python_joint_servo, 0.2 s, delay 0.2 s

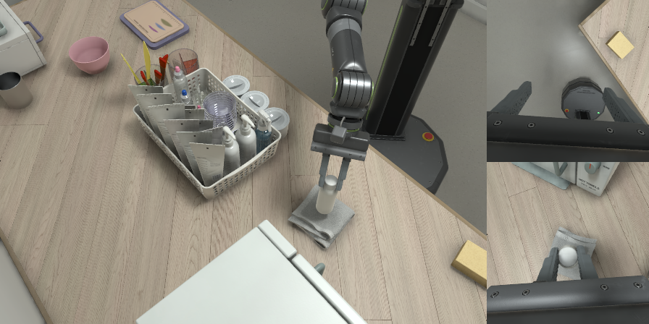R joints 16 13 80 7 -66 13, 597 -327 162, 49 -9 -87, -18 -98 -1, 27. L joints 49 11 69 14 -116 8, 641 234 352, 0 0 -100, 0 -100 0, 110. Torso joints 920. Camera 1094 -447 953, -56 -8 -82, -9 100 -3
right.servo_j([0.273, 0.235, 1.394, 0.126, -1.146, 0.231])
right.gripper.move(0.027)
left.servo_j([0.851, 0.198, 1.199, 0.239, -2.026, 0.147])
left.gripper.move(0.110)
torso.move(0.920)

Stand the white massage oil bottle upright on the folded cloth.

right.servo_j([0.274, 0.234, 1.371, 0.126, -1.123, 0.229])
right.gripper.move(0.022)
